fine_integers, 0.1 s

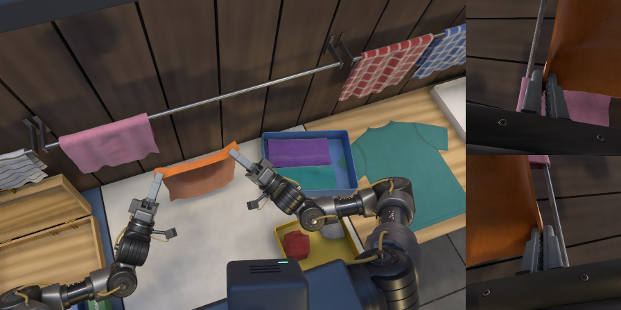R 499 -104 399, 76 57 32, -38 -2 93, 3. L 492 109 400, 75 -58 30, 38 1 -92, 6. Camera 109 27 1284, 39 -13 -91, -31 -95 0
49929,-10418,39936,5012,13613,16990,320,49182,10901,39992,-4801,13815,-16764,637

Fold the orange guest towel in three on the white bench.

52254,-9403,39011,5353,13729,16828,225,51471,11938,39043,-5106,13975,-16681,578
